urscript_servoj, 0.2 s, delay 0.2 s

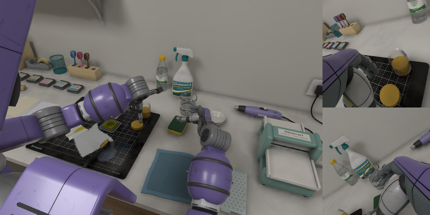R joints 52 28 -1 94 -123 51 -128, 648 -215 137, 38 84 -39, 90 -43 -5, 70, tips 15 4 125, 24 89 126, 6 89 125, -10 40 66. L joints 92 -5 -54 62 7 -105 90, 642 -3 82, 6 -4 -100, -66 -75 -1, 70, tips 15 -4 125, 24 -89 126, 6 -89 125, -10 -40 66. Torso joints 384. Camera 5 -328 654, 76 25 -60, 33 -94 2
servoj([0.9143, 0.4971, -0.0212, 1.6489, -2.1416, 0.8918, -2.2366]) # right
rq_move(69) # right
set_thumb([0.015, 0.004, 0.125]) # right
set_index([0.024, 0.089, 0.126]) # right
set_middle([0.006, 0.089, 0.125]) # right
set_ring([-0.010, 0.040, 0.066]) # right
servoj([1.6083, -0.0841, -0.9401, 1.0751, 0.1198, -1.8283, 1.5700]) # left
rq_move(68) # left
set_thumb([0.015, -0.004, 0.125]) # left
set_index([0.024, -0.089, 0.126]) # left
set_middle([0.006, -0.089, 0.125]) # left
set_ring([-0.010, -0.040, 0.066]) # left
set_torso([0.384])

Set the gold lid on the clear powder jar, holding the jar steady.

servoj([0.9205, 0.4894, -0.0427, 1.6359, -2.1686, 0.8866, -2.2461]) # right
set_middle([0.007, 0.090, 0.125]) # right
set_ring([-0.010, 0.040, 0.065]) # right
servoj([1.6525, -0.1116, -0.9992, 0.9588, 0.1842, -1.8039, 1.5579]) # left
rq_move(67) # left
set_index([0.024, -0.089, 0.125]) # left
set_torso([0.385])
